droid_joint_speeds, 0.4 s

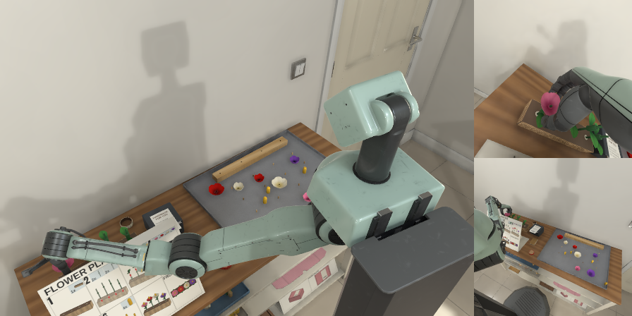R joints -64 57 45 -29 -79 53, 509 674 148, 0 0 -100, 98 19 0, 51, tips 20 20 149, 31 90 150, 8 90 149, -13 49 78. Torso joints 635. Base. Camera -337 438 1215, 68 -30 -67, -41 -91 -1

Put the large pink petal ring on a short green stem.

[0.00, -0.01, -0.02, 0.00, 0.02, 0.02, 0.57, 0.000, 0.000, 0.000, 0.000, 0.000, 0.000, 0.000, 0.000, 0.000, 0.000, 0.000, 0.000, 0.000, 0.000, 0.000, 0.000]
